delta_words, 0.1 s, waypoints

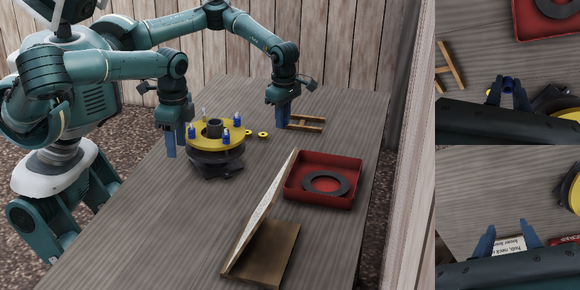R -115 686 1153, 0 100 0, 33 0 94, 46. L 166 795 1460, 0 100 0, -67 0 -74, 20. Base. Camera 898, -1 51 86, 100 3 0

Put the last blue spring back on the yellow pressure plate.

R left 2 tipaway 0 L up 55 tipaway 0 close 20 B500500500
